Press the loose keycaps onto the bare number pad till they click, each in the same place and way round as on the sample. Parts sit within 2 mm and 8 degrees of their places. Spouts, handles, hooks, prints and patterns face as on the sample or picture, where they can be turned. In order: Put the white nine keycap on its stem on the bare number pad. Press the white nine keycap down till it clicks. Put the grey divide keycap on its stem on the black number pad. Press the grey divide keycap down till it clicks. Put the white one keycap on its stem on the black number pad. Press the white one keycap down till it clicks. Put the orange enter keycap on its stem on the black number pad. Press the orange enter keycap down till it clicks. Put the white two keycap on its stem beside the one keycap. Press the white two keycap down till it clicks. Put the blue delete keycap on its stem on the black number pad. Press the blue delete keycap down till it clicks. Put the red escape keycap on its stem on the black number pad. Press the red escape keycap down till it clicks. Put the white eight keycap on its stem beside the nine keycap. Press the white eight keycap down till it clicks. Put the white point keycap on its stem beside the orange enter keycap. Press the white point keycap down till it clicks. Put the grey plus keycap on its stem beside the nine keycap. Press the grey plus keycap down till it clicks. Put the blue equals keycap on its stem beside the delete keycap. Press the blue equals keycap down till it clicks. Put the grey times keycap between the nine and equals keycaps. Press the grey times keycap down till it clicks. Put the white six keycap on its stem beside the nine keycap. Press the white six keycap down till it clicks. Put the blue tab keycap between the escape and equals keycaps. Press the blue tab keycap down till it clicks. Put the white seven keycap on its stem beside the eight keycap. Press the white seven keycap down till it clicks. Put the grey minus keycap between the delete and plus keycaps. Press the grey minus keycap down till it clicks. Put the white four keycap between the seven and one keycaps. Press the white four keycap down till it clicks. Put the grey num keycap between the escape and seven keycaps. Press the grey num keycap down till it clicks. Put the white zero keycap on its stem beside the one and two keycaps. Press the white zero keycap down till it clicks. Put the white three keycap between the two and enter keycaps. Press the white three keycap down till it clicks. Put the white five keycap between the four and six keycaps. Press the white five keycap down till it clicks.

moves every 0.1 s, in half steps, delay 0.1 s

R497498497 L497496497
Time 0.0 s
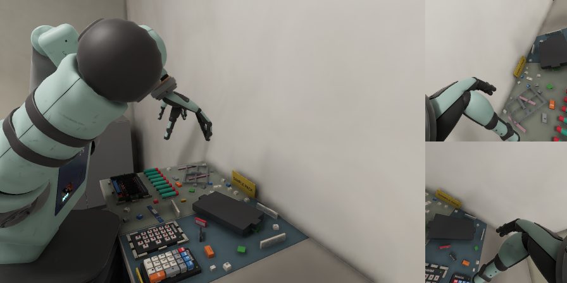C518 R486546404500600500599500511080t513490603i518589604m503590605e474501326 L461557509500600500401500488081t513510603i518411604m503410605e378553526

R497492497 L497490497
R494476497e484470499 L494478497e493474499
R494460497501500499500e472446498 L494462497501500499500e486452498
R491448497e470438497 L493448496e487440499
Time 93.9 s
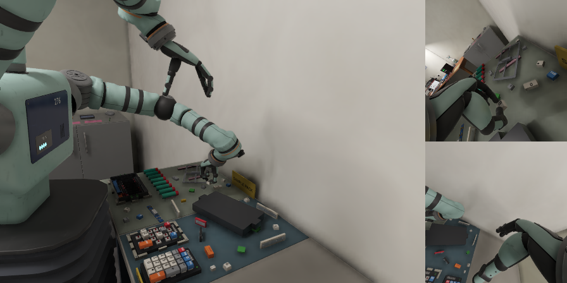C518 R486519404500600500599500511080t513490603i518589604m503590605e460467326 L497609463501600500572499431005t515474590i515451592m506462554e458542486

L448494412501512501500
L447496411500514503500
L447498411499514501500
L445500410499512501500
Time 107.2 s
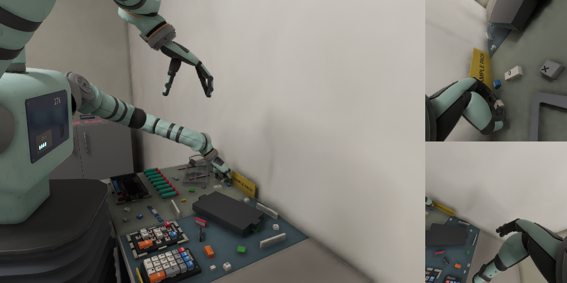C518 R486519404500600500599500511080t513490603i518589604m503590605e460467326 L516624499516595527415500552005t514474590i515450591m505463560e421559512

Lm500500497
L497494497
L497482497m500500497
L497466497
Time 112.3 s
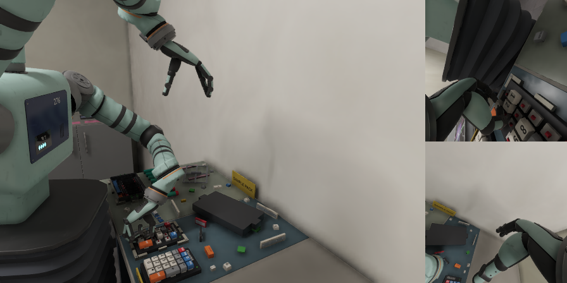C518 R486519403500600500599500511080t513490603i518589604m503590605e460467326 L455619395514595472589500545005t515474590i516450592m505463554e445570482

L499498501504500501500t500499500i500501500m500499500
L499498499t500501500i500499500m500501500
L499496499t500502500m500501500
L499490499t500503500i500498500
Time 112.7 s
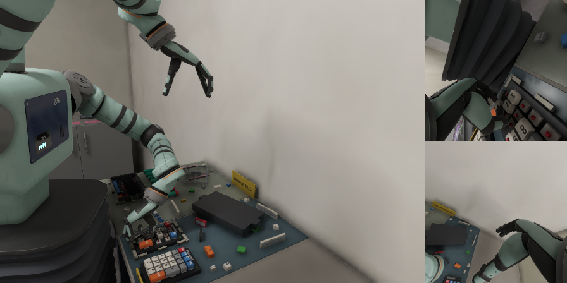C518 R486519403500600500599500511080t513490603i518589604m503590605e460467326 L455619395513596474589500545006t515475591i515449592m505464554e446570482

L500486500503500500500t500503500i500497500
L503488503509500503500t499505500i499493500m500500501
L506492503517500505500t499505500i499493499m500500504
L511494503530500509500t499503500m500500505
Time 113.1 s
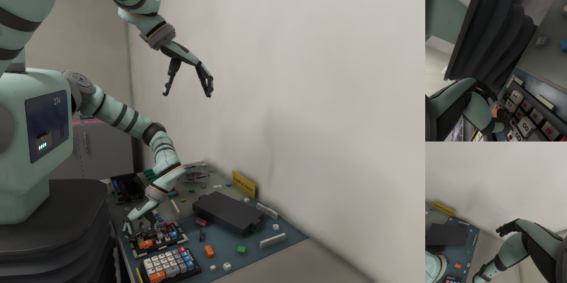C518 R486519403500600500599500511080t513490603i518589604m503590605e460467326 L456617396511598481589498545014t514480590i515443592m505464556e449566480

L516496504539500512500t500501500m500500505
L516496504540498513500m500500504
L516496504536498512500
L510500504526500508500
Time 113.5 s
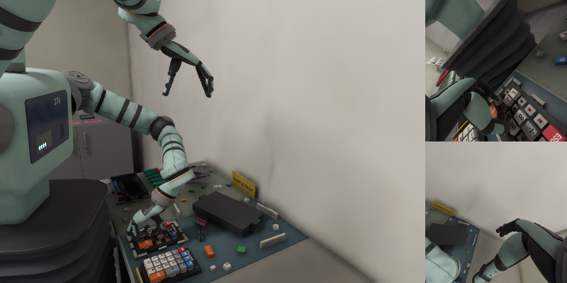C518 R487519403500600500599500511080t513490603i518589604m503590605e460467326 L459617398502600510589494545016t514481590i514441591m505464561e459557469

L503502503513500504500m500500501
L499506501506500500500
L499512501
L501516501
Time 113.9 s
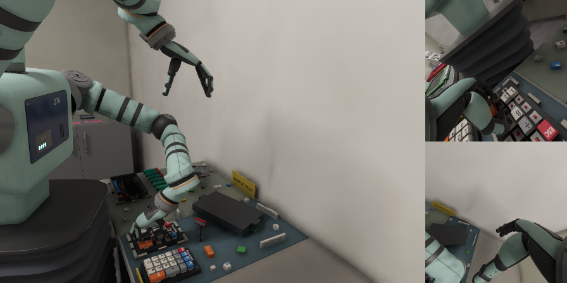C518 R486519403500600500599500511080t513490603i518589604m503590605e460467326 L460619398500599516589493544016t514481590i515442590m505464562e460556466

L501520501500500497500i499498502
L502520504501500496500i499498504
L503520506i498497506
Li498496507
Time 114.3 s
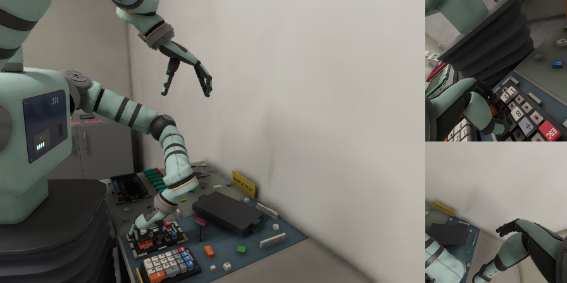C518 R486518403500600500599500511080t513490603i518589604m503590605e460467326 L459619398500599516589493544015t514481590i515443587m505464562e460557465

L506520505i498495507
Li498494508
Li497494508
L504518504t500498500i498497506
L504508504i499498504
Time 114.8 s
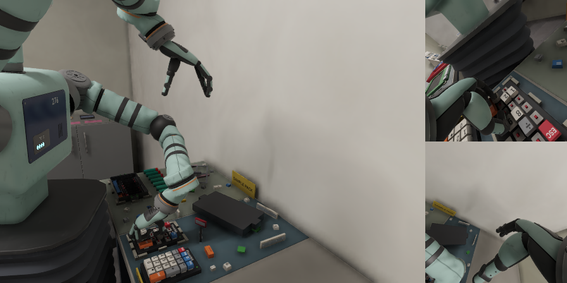C518 R486519403500600500599500511080t513490603i518589604m503590605e460467326 L459619398500599515590494544015t514481590i515442588m505464562e460557465

L504492504t501491498i500504501m500500499
L502470504t502484494i502513496m500500497
L499450504t502480491i503519491
L498450517t502486494i503514494m500500497
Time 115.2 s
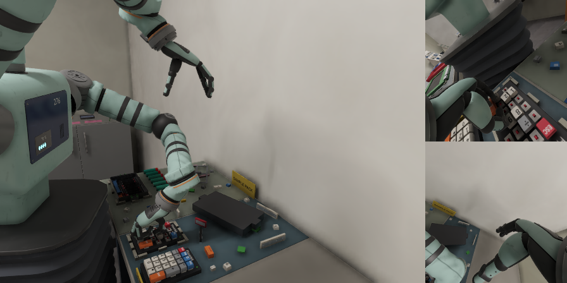C518 R487519403500600500599500511080t513490603i518589604m503590605e460467326 L460615399501599516589492544000t515469587i516450588m505464560e461553467

L497466535499498499500t499511504i498491505m500500503
L499482562497494500500t499513505
L501494583496492502500
L503498596496492502500
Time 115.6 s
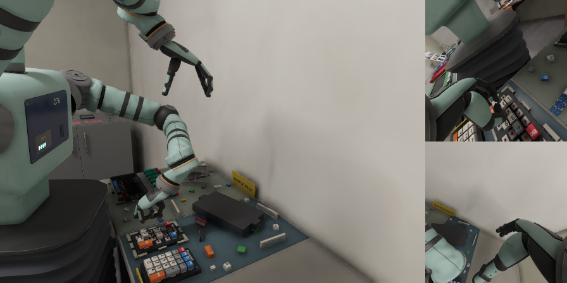C518 R486518403500600500599500511080t513490603i518589604m503590605e460467326 L460609407501599515588492546003t515472588i518448590m505464562e460550476

L503498602496492502500i498499501
L502498603497492500500
L502498603497492500500
L503496602496492502500
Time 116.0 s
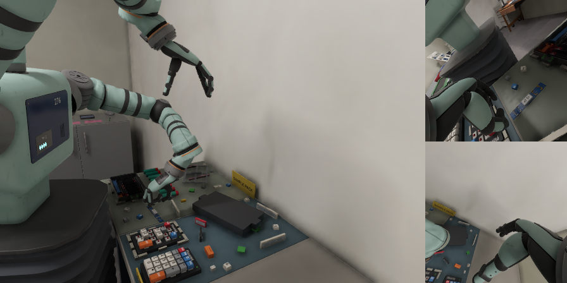C518 R486519404500600500599500511080t513490603i518589604m503590605e460467326 L462609432500599511585494553011t515477590i515444592m505464563e446546500

L503498602496492502500
L503498602497492500500
L503498602497492500500
L502498603497492500500
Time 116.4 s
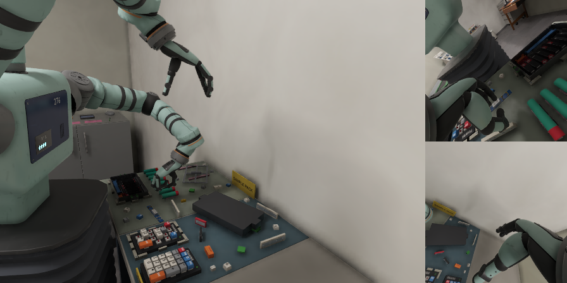C518 R486519404500600500599500511080t513490603i518589604m503590605e460467326 L462609452499600507581496558011t515477590i514444592m505464563e436542510

L503496602497492500500
L501496600497492500500
L501498600497492497500
L501500600497492497500
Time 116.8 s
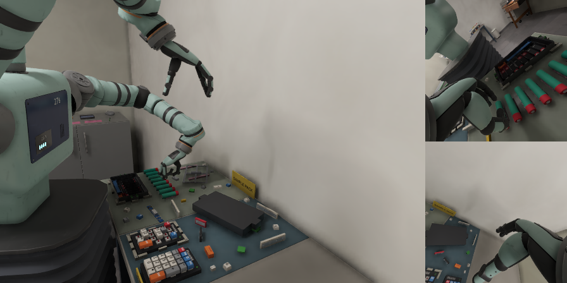C518 R486519404500600500599500511080t513490603i518589604m503590605e460467326 L463608476499600504578498563011t515477590i514444592m505464563e425537518

L503502596497492500500
L502516579497492500500
L500532561
L500540535501498499500
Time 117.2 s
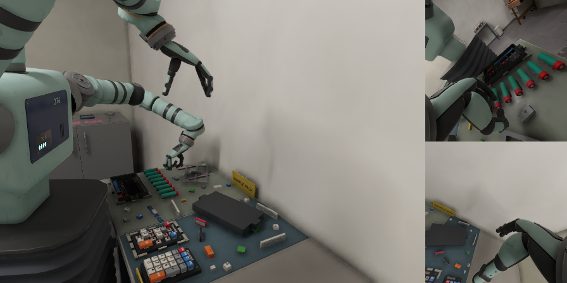C518 R486519404500600500599500511080t513490603i518589604m503590605e460467326 L464612499500600500573500568011t515477590i514444592m505464563e419537521

L499544513
L500538503
L499528499
L499516499
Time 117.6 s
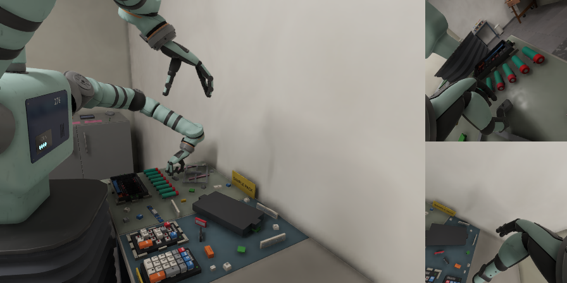C518 R486519404500600500599500511080t513490603i518589604m503590605e460467326 L464620502500600500573500569011t515477590i514444592m505464563e420542520

L497506497500500500500
hold
hold
hold
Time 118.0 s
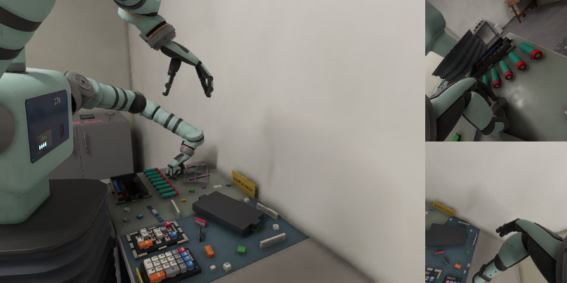C518 R486519404500600500599500511080t513490603i518589604m503590605e460467326 L464623502500600500573500569011t515477590i514444592m505464563e420544519

hold
hold
L500496497
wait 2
L497498497500498500500t500497500i501503500
L496500496t500495500i501505500
L497500497500498500500i501505500
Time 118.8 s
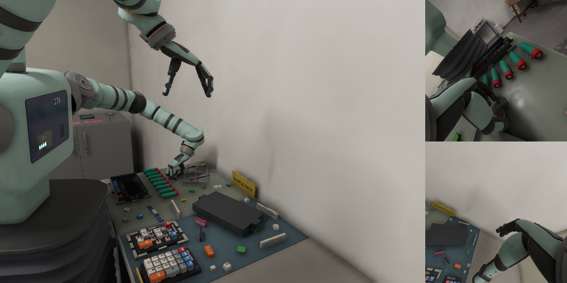C518 R486519404500600500599500511080t513490603i518589604m503590605e460467326 L464623502500600500572500569009t515476590i515446592m505464563e420544519

Li500505500
L499496499t499500500i500501500
Lt500501499i500502498m500500499
Lt500499498i501504497m500500497
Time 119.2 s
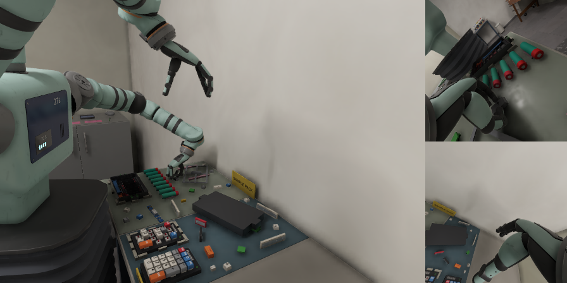C518 R486519404500600500599500511080t513490603i518589604m503590605e460467326 L464624502500600500572500570005t514474591i515449592m505464563e420544519

hold
L497496497t500497499i500504499m500500497
Lm500500497
hold
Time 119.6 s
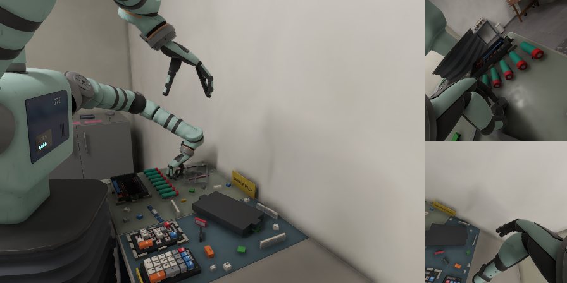C518 R486519404500600500599500511080t513490603i518589604m503590605e460467326 L464624502500600500572500570005t515474590i515450592m505464559e420544519

L499494499t501496499m500500497
L499482499
L499466499
L498448493500502500500i501504498m500499498
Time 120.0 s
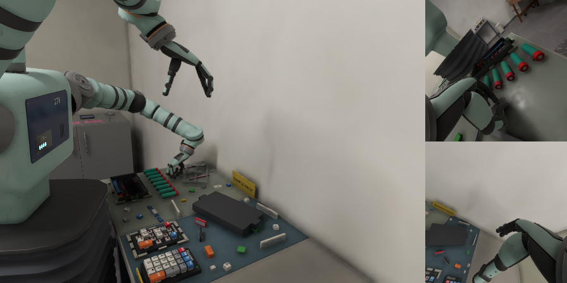C518 R486519404500600500599500511080t513490603i518589604m503590605e460467326 L464621502500600500572500570005t515474590i515450592m505464556e420543519

L498438484500506500500
L499446463500516500500
L500462442500528500500
L502478419500540500500
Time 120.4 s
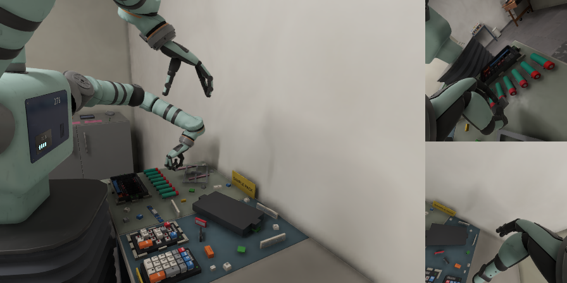C518 R486519404500600500599500511080t513490603i518589604m503590605e460467326 L464610496500600500578500563005t515474590i515450592m505463554e419537521

L501490402500548500500
L501496397499552501500
L501498394499552501500
L501498394500552500500
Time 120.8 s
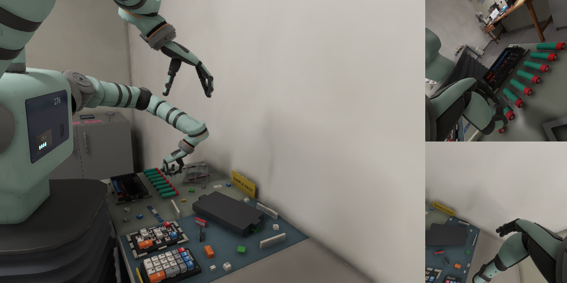C518 R486519404500600500599500511080t513490603i518589604m503590605e460467326 L465609472500600500597500525005t515474590i515450592m505463554e432541514

L500496395500552500500
L500496395500552500500
L500496392500552500500
L500496392499552501500
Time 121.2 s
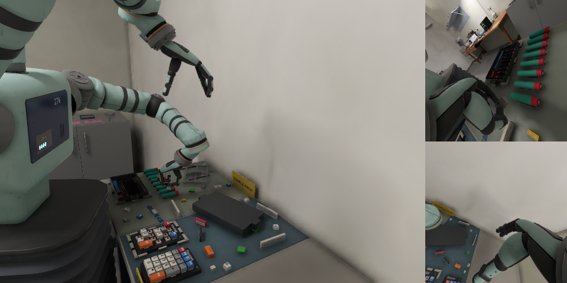C518 R486519404500600500599500511080t513490603i518589604m503590605e460467326 L465609449500600501599500484005t515474590i515450592m505463554e448545499

L501498394499552501500
L501498394499552499500
L500496395499552499500
L500496395499552499500
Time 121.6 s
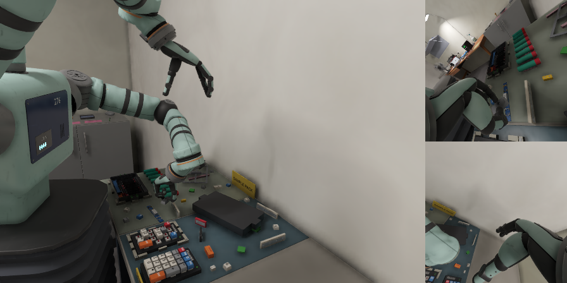C518 R486519403500600500599500511080t513490603i518589604m503590605e460467326 L465609426500600501584501446005t515474590i515450592m505463554e461546475

L501498397499550499500
L500498401500548500500
L499502411500544500500e510492396
L498512435499534499500e501502424
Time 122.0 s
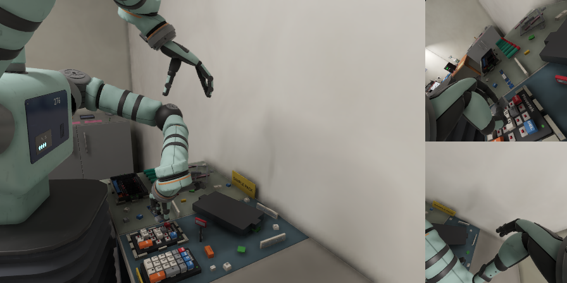C518 R486519403500600500599500511080t513490603i518589604m503590605e460467326 L466609404500600501559501419005t515474590i515450592m505463554e466545450

L500522459499522499500
L499524480497510500500
L498522496
L499514501499500499500
